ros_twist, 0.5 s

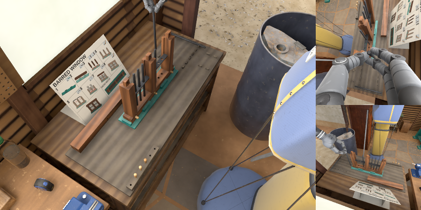R 808 -402 443, -18 51 -84, 97 -6 -25, 0, tips 0 -10 175, 15 14 178, -15 1 174. Base. Camera 345 605 1239, 22 -51 -83, -91 -41 0

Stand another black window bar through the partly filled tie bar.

twist: {linear: {x: -0.082, y: 0.179, z: 0.062}, angular: {x: -0.01, y: 0.00, z: 0.33}}
gripper: {position: 0.000}
thumb: {thumb_x: 0.000, thumb_y: 0.000, thumb_z: 0.000}
index: {index_x: 0.000, index_y: -0.002, index_z: -0.002}
middle: {middle_x: 0.000, middle_y: 0.000, middle_z: 0.000}
cmd_vel: {linear: {x: 0.000, y: 0.000}, angular: {z: -0.002}}
